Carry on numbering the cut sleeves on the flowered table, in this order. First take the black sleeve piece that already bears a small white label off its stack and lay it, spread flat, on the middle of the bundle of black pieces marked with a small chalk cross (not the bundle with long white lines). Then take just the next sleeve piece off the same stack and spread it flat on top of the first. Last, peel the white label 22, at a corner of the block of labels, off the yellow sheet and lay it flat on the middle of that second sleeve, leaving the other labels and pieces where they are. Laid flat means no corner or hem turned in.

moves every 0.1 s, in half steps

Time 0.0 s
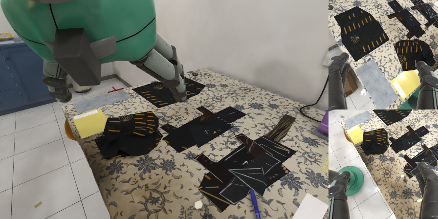C531 R488521302498577564600497507126t500425646i512574647m488574647e433443244 L443534450558581491495492400126t500575645i512426647m488426647e352447434

Lt500499500i500501500m500501500
R500510511498500499500t500506500i500494500m500494500 L501508487502504501500t500494500i500506500m500506500
R498526528496500498500t500512500i500489500m500489500 L505520465504510502500t500488500i500512500m500512500
R499540541494500499500t500511500i500489500m500489500 L508532444505516502500t500489500i500512500m500512500
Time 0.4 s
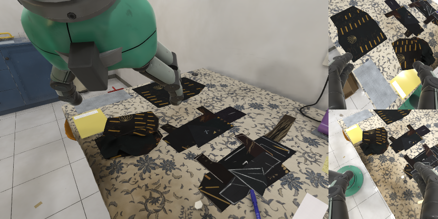C531 R488525306498578562600497507114t500434646i512565647m488565647e434444246 L444537446557582489490494401114t500566646i512435647m488435647e353448433

R498544548494500499500t500509499i500490499m500490499 L509538432505520504500t500490500i500511500m500511500
R497546549493502497500t500507500i500489500m500489500 L510540425505522504500t500493500i500511500m500511500
R497546549493502497500t500506500i500489500m500489500 L509542423505522504500t500495500i500511500m500511500
R497548551494500499500t500506500i500488500m500488500 L509542423506524505500t500495500i500511500m500511500
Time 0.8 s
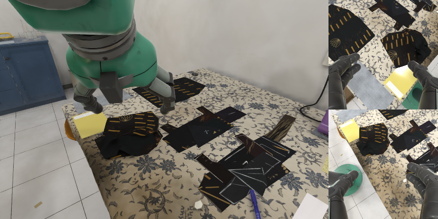C531 R488535317499581558600496507092t500443646i512552647m488552647e437446255 L446546429552584484475498403092t500557646i512449647m488449647e359450429

R499548550494500499500t500506500i500489500m500489500 L510542424507524503500t500494500i500511500m500511500
R497548549493500497500t500507500i500489500m500489500 L510542424505522502500t500492500i500511500m500511500
R499548550493502497500t500508500i500488500m500488500 L509542423505522504500t500491500i500512500m500512500
R497548551493502497500t500509500i500488500m500488500 L509542423505522504500t500491500i500512500m500512500
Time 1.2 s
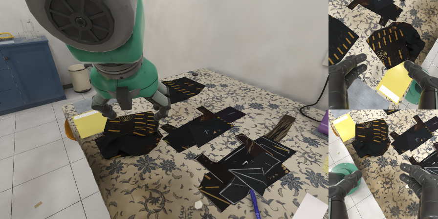C531 R488545327500584554600496507070t500451646i512538647m488538647e442449265 L448555413546586480459501409069t500548646i512462647m488462647e367452423

R497548551493502497500t500509500i500489500m500489500 L510542424505524502500t500491500i500511500m500511500
R497548551494500499500t500509500i500495500m500495500 L510540424505524502500t500491500i500505500m500505500
R497548549494500499500t500509500i500496500m500496500 L509540423506522505500t500491500i500504500m500504500
R499548550493502497500t500512500 L509540423506522505500t500489500
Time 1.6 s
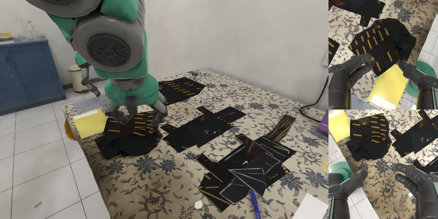C531 R488556338501587549600496507051t500462646i512531647m488531647e446453277 L449564396540589477444504417051t500537646i512470647m488470647e377456416

R497548551493502497500t500503499i500495499m500495499 L510540424505522502500t500497499i500505499m500505499
R498548552493500497500t500510498i500490498m500490498 L512540424505522502500t500490498i500510498m500510498
R499548550493500497500t500501500i500499500m500499500 L510542424505522502500t500498500i500501500m500501500
R497548551495500498500t500508499i500497500m500497500 L509544423505522502500t500492498i500503499m500503499
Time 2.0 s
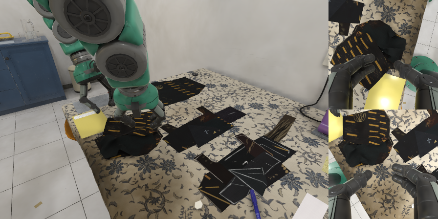C531 R487566349502590544600495507038t500470645i512525646m488525646e449458291 L452573380534591475431506428038t500530645i512475646m488475646e388459407

R497546549495502498500t500500501i500505501m500505501 L508542425505522504500t500501501i500495501m500495501
R499546550493502497500 L508536433505520504500
R498548552493500497500 L508528444504516502500
R496546547495500498500 L503518464502510501500t500501500
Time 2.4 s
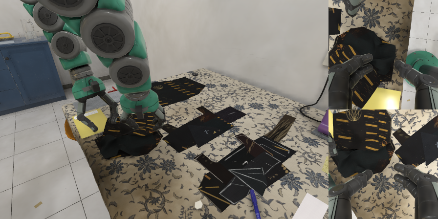C531 R487576360503592540600494507041t500470646i512529647m488529647e452464305 L453580366528592474422507438042t500530646i512472647m488472647e398464396

R498538539495500498500 L500508485
R498524528 L501502498500502500500
R499512513
hold
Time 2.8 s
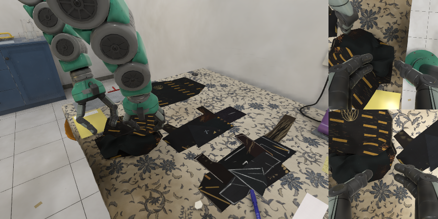C531 R487581364504592538600493507041t500470646i512529647m488529647e453468313 L453581366528593474421507439042t500530646i512471647m488471647e399464395

hold
R497504501i500499500m500499500 L503504499t500499500
R495520506500498500500 L507520494500502500500
R492536514500496500500t500501500 L514536489501504498500i500501500m500501500
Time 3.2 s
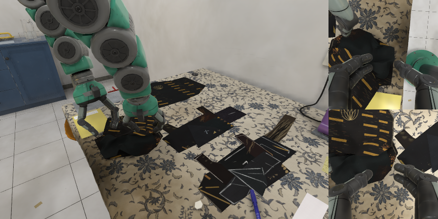C531 R487583365504592538599493508041t500470646i512528647m488528647e453469313 L454584365527593474420506440041t500530646i512471647m488471647e400466395

R488548517500494500500i500499500m500499500 L519546487501506498500t500499500
R488550517500494500500 L522546486501506498500
R490546517501494498500t500501500i500499500m500499500 L519546487501506498500t500496499i500503499m500503499
R491538516501494498500 L515542487500506500500t500499500i500501500m500501500
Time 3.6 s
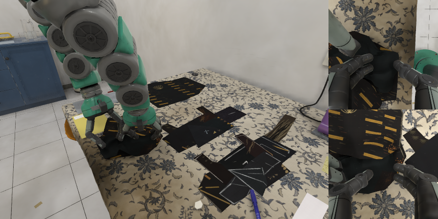C531 R484594369502592538599493512039t500471646i512528647m488528647e457476317 L458594362527593473418507444037t500528645i512473646m488473646e408474394

R493524510 L506524492500504500500
L502508496
R497502501
hold
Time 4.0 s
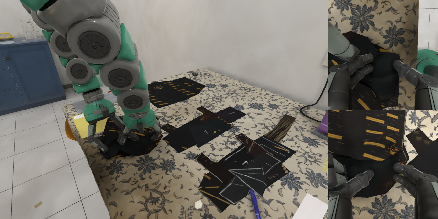C531 R484595370501592539599493514037t500473646i512527647m488527647e458479317 L459596361527592473417507444038t500528645i512474647m488473647e410477394

Li500499500
R497506501t500498500 L499504497
R497510501 L499508497
R497514501 L501510498
R497514501 L501510498
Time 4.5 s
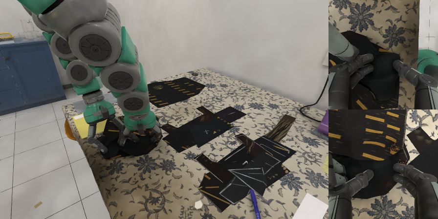C531 R484597370501592539599493514038t500472646i512527647m488527647e459480317 L459597361527592473417507444038t500528645i512473647m488473647e411478394

R496514500 L501510498
R496512500 L501512498
R497512501 L501512498
R497512501 L501510498
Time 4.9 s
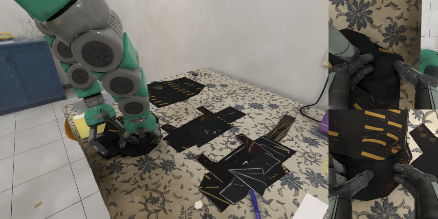C531 R484599370501592538599493514038t500472646i512527647m488527646e460482317 L459600361527592473418507444038t500528645i512474646m488473647e412480395

R500500500500500500500 L500500500500500500500
R497500501 Li500498500
hold
hold
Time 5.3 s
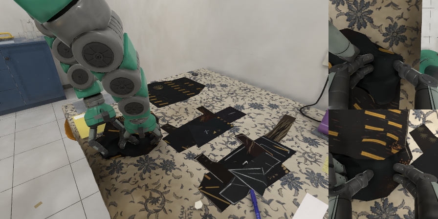C531 R484599370501592539599493515038t500472646i512527647m488527646e460482317 L459600361527592473418507444038t500528645i512473647m488473647e412480395

Li500498501
hold
Li500497501
R497502501499502497500 L501500498503502499500i500498500
R497502501501502494500 L501502498503502497500
R497504503501502494500 L501502498503502497500
R498504504
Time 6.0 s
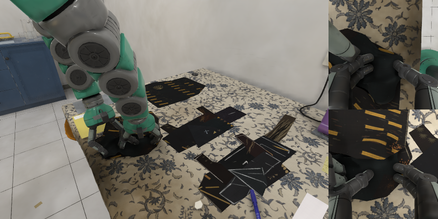C531 R484599369503592539598490515038t500472645i512527647m488527647e459482317 L458600361528592474418509444038t500528645i512474647m488473647e411480394

Rt500498500 L503500499
Li500497500
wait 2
Rt500502500i500497500m500497500 Lt500498500i500502500m500504500
Rt500504500i500495500m500495500 L504502500t500496500i500504500m500505500
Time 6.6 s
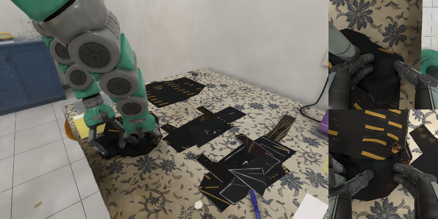C531 R484599369503592539598491515036t500473645i512526647m488526647e459482317 L459600361528592474418509444036t500527645i512475646m488474647e411480394

R497504503t500504500i500495500m500495500 Li500505500m500505500
Rt500504500i500495500m500495500 L503500499t500496500i500505500m500505500
R497502501t500504500i500495500m500495500 Lt500496500i500505500m500505500
R497504503t500504500i500495500m500495500 L503502497501502498500t500496500i500505500m500506500
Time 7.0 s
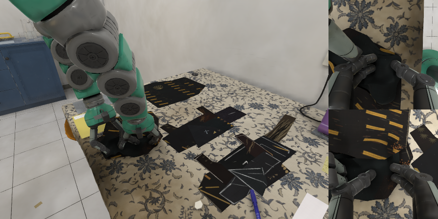C531 R483599369504592539598490515026t500478645i512520647m488522647e459482317 L459600361529592474418510444027t500523645i512480647m488478647e412480394

R497504503t500505500i500495500m500494500 Lt500496500i500505500m500506500
Rt500505500i500495500m500494500 L503502499t500496500i500505500m500506500
R497504503t500505500i500495500m500494499 L503502499502502501500t500496500i500506500m500506500
Rt500505500i500495500m500498499 Lt500496500i500506500m500506500
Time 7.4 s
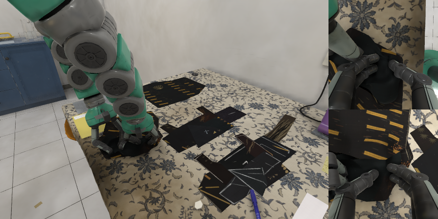C531 R483599369504592539598489515016t500483645i512514647m488519647e458482317 L460599362529592474418510444018t500518645i512485647m488482647e412480394

R496504500t500505500i500495500 Lt500496501i500506500m500506500
R496504500t500505500i500495500 L502504496t500496500i500506499m500507499
R497506501t500505500i500495500 Lt500495500i500505500m500502499
Rt500505500i500495500m500499500 Lt500494500i500505500
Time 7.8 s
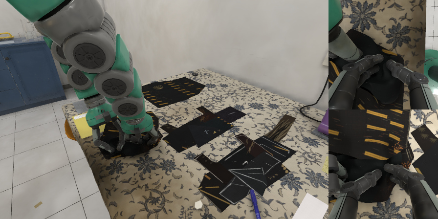C531 R483600369505592539598489514008t500489645i512509647m488520646e458482317 L461600362529592474418511444008t500513646i512492647m488485647e412480393

R497504501t500505500i500494500m500500501 L498502499t500495500i500504500
Rt500505500i500494500 L498502499t500495500i500505500
R497506501t500505500i500494500 L498504499t500494500i500505500
Rt500505500 Lt500494500i500505500
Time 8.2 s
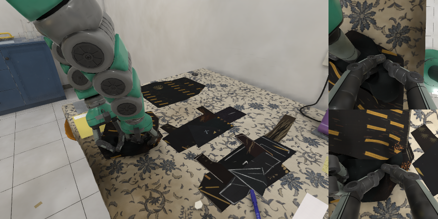C531 R482600369505592539598489514001t500494646i512503648m488521647e458481317 L460600362529592474417511445000t500507646i512497647m488484646e412480393

Rt500502500i500498499m500499500 Lt500494499
Rt500510495i500490495m500491498 Lt500494497i500505498m500504499
Rt500519489i500483491m500483495 Lt500485492i500512494m500511496
Rt500524485i500479489m500479493 Lt500478487i500518490m500518493
